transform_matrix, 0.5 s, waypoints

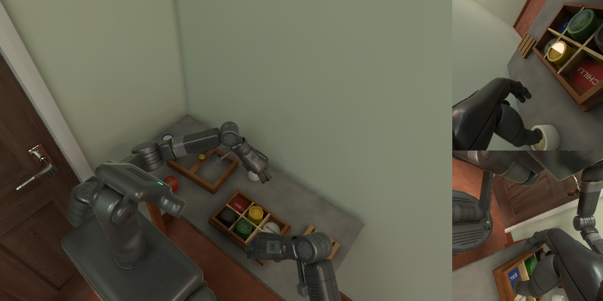R 314 -163 135, 24 18 -95, -58 81 0, 61, tips 15 8 124, 24 84 125, 6 85 126, -10 40 66, -22 39 60. L 568 59 90, 31 0 -95, 0 100 0, 62, tips 15 -8 125, 24 -85 126, 6 -85 126, -10 -40 66, -22 -40 58. Camera -45 -315 1072, 49 42 -76, 66 -75 1
right matrix: -0.774 -0.584 0.245 0.314 -0.556 0.812 0.178 -0.163 -0.303 0.001 -0.953 0.135; gripper: 0.061; thumb: 0.015 0.008 0.124; index: 0.024 0.084 0.125; middle: 0.006 0.085 0.126; ring: -0.010 0.040 0.066; little: -0.022 0.039 0.060
left matrix: -0.952 -0.002 0.305 0.568 0.000 1.000 0.005 0.059 -0.305 0.005 -0.952 0.090; gripper: 0.062; thumb: 0.015 -0.008 0.125; index: 0.024 -0.085 0.126; middle: 0.006 -0.085 0.126; ring: -0.010 -0.040 0.066; little: -0.022 -0.040 0.058

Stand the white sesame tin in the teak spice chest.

right matrix: -0.782 -0.575 0.241 0.314 -0.550 0.818 0.168 -0.163 -0.294 -0.001 -0.956 0.136; gripper: 0.062; index: 0.024 0.085 0.125; little: -0.021 0.039 0.060
left matrix: -0.930 -0.210 0.303 0.610 -0.198 0.978 0.069 0.093 -0.311 0.005 -0.951 0.081; gripper: 0.061; little: -0.021 -0.040 0.059
